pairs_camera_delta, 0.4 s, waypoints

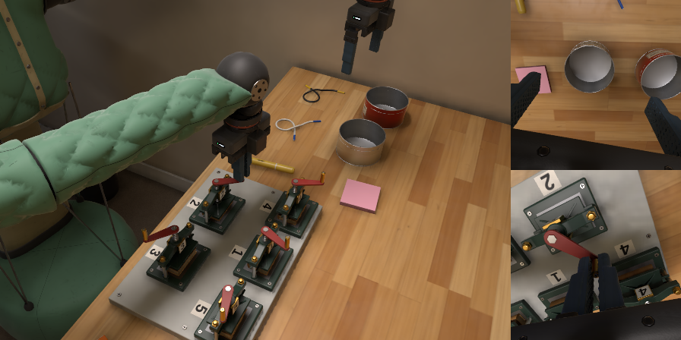R -26 5 892, -2 72 69, 62 -53 58, 7. L 226 -243 989, -2 72 69, 62 -53 58, 110. Camera 744, 2 -73 -69

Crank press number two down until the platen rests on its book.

R: position x=-46 y=+40 z=-40 rotation rx=-0.1 ry=+0.2 rz=-0.1 grip=-7 | L: position x=-1 y=+0 z=-1
